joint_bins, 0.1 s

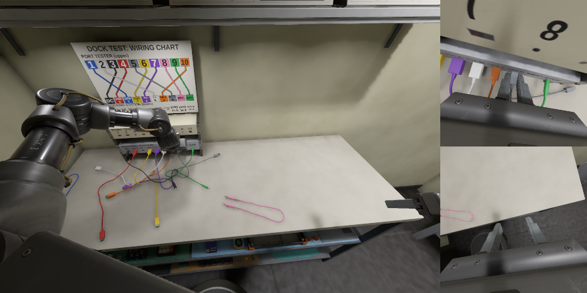R joints 127 71 -123 128 -64 -4 -55, 474 -400 244, 41 14 -90, 34 -94 1, 50. L joints 93 45 -118 97 -54 -34 -19, 624 399 89, 51 22 -83, 39 -92 0, 14. Torso joints 815. Base. Camera 130 24 656, 70 21 -69, 29 -96 0

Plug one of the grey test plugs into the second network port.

128 128 128 128 128 128 128 116 128 128 128 128 128 128 128 1 128 128 128 128
